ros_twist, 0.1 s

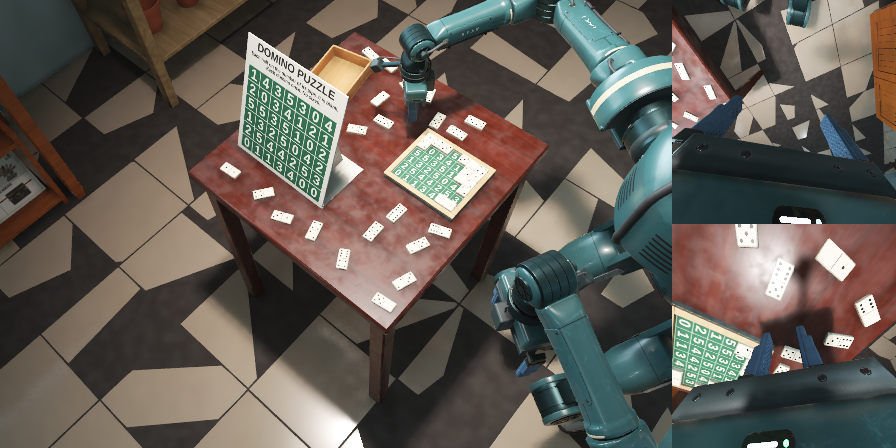R 384 -506 776, -1 1 -100, -17 -99 0, 34. L 395 131 960, 0 0 -100, 0 100 0, 110. Base. Camera 690 407 1879, -6 -50 -86, -98 18 -4

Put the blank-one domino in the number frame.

right_twist: {linear: {x: 0.116, y: -0.208, z: -0.032}, angular: {x: -0.01, y: -0.03, z: 1.67}}
right_gripper: {position: 0.034}
left_twist: {linear: {x: 0.000, y: 0.000, z: 0.000}, angular: {x: 0.00, y: 0.00, z: 0.00}}
left_gripper: {position: 0.110}
cmd_vel: {linear: {x: 0.000, y: 0.000}, angular: {z: 0.00}}
